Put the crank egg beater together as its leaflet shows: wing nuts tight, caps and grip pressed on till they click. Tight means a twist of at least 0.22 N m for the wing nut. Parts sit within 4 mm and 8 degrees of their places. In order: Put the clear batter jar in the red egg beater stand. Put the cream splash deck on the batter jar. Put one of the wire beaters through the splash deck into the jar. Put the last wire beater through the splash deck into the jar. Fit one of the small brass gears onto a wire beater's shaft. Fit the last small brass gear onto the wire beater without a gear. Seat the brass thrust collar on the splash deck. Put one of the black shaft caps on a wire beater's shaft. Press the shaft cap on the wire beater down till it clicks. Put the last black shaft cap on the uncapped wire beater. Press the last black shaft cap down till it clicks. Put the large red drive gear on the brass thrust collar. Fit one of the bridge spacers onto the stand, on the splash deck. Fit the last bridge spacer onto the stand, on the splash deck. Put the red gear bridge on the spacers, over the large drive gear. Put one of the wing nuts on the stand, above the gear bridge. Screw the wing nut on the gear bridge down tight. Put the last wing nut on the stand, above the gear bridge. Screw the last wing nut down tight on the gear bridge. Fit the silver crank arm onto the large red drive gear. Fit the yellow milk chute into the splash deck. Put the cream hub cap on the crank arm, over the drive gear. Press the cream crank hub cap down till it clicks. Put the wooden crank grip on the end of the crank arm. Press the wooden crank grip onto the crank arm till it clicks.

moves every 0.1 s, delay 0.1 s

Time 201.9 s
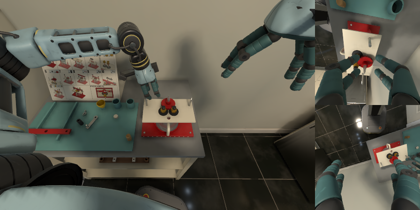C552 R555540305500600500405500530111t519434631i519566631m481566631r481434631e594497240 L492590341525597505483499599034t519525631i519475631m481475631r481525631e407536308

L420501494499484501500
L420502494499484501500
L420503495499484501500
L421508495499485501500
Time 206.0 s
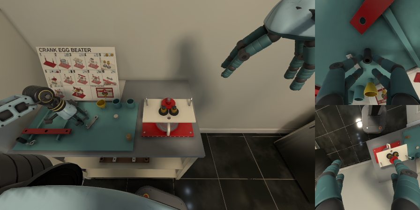C551 R555540305500600500405500530111t519434631i519566631m481566631r481434631e594497240 L403634336517597518429500571019t519517631i519482631m481482631r481518631e377560254

Lt500496498i500509496m500507497r500493497
Lr500495497
L501498499t500493498i500510497m500506498r500494498
L501494499
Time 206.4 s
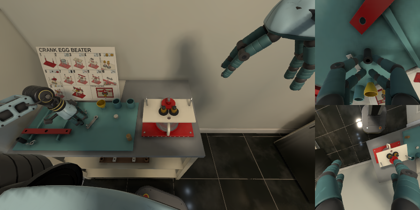C551 R555540305500600500405500530111t519434631i519566631m481566631r481434631e594497240 L403634336517597518429500571014t519516631i519485631m481491629r481509629e377560254

L502487499
L504479499
L513471500500501500500e500500499
L527464502500502500500e500500505
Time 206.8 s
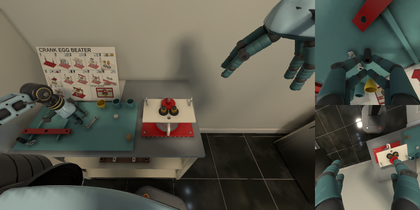C551 R555540305500600500405500530111t519434631i519566631m481566631r481434631e594497240 L403630336517597518429500571014t519515631i519485631m481493628r481507628e377560253

L544460504500504500500e500498514
L558460504500505500500e501495524
L567461505500506500500e502491533
L572462505500507499500
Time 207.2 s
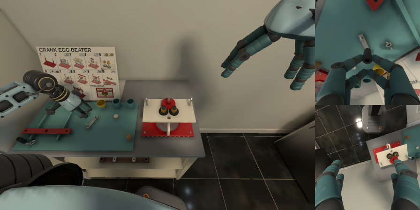C551 R555540305500600500405500530111t519434631i519566631m481566631r481434631e594497240 L416619338518597517432499573014t519515631i519485631m481493628r481507628e377560256

L574462505500507499500
L575462504500507499500
L575462504500507499500
L575462504500507499500
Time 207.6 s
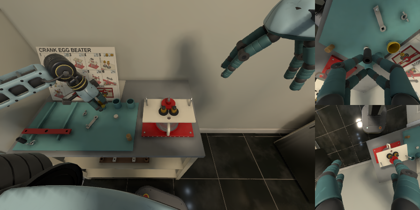C551 R555541305500600500405500530111t519434631i519566631m481566631r481434631e594497240 L439607340519597516437499578014t519515631i519485631m481493628r481507628e379555270

L576462504500507499500
L576462505500507499500
L576463505500506499500e542464555
L576463505500506499500
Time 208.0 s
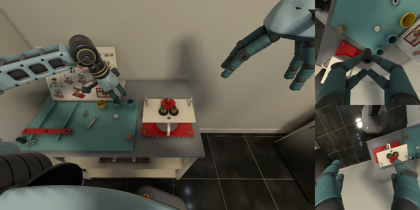C551 R555541305500600500405500530111t519434631i519566631m481566631r481434631e594497240 L462595342520597515443499582014t519515631i519485631m481493628r481507628e387546288

L573468504500506499500
L567476503500506499500
L554489502500505498500
L536503502
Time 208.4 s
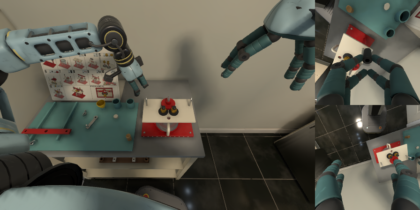C551 R555540305500600500405500530111t519434631i519566631m481566631r481434631e593497240 L484586343521597513448500586014t519515631i519485631m481493628r481507628e401536303

L520510501
L508509500
hold
hold
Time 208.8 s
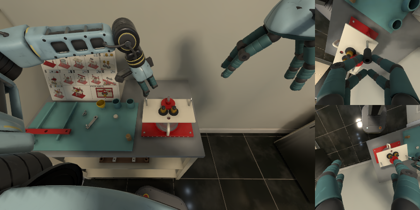C552 R555540305500600500405500530111t519434631i519566631m481566631r481434631e593497240 L491588344522597512450500587014t519515631i519485631m481493628r481507628e408534307

hold
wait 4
L499500499
hold
hold
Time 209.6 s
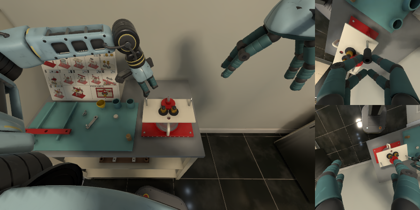C552 R555540305500600500405500530111t519434631i519566631m481566631r481434631e594497240 L491589344523597512450501587014t519515631i519485631m481493628r481507628e408535307

hold
L501502499500500501500
L503505499499500501500
L503508499
L502511499
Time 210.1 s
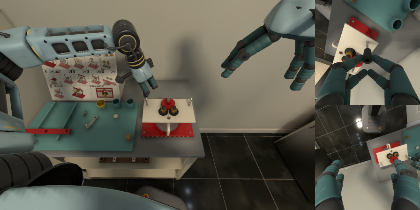C551 R555540305500600500405500530111t519434631i519566631m481566631r481434631e594497240 L491589344522597512450501587014t519515631i519485631m481493628r481507628e408535308

L501516499
L500521498
L500524498
L500526498
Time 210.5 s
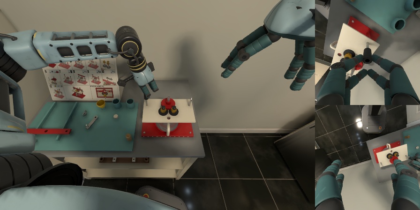C551 R555540305500600500405500530111t519434631i519566631m481566631r481434631e593497240 L491594344522597511450501587014t519515631i519485631m481493628r481507628e409536308

L501527499e502507503
L500526499e503505503
L501519499
hold
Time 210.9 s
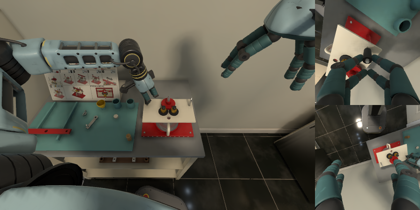C551 R555540305500600500405500530111t519434631i519566631m481566631r481434631e594497240 L491602344522597511450501587014t519515631i519485631m481493628r481507628e409539309

hold
hold
hold
hold
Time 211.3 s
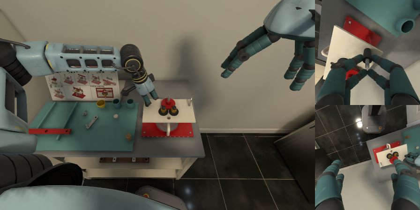C551 R555541305500600500405500530111t519434631i519566631m481566631r481434631e594497240 L491605344522597511450501587014t519515631i519485631m481493628r481507628e409539310

Lt500497499i500505498m500501500r500499500
Lt500499500i500499500m500499500r500499500
L500499499t500502500i500498500m500498500r500502500
Lt500504500i500496500m500496500r500505500
Lt500511500i500491500m500487501r500513501
Lt500509500m500486502r500514502
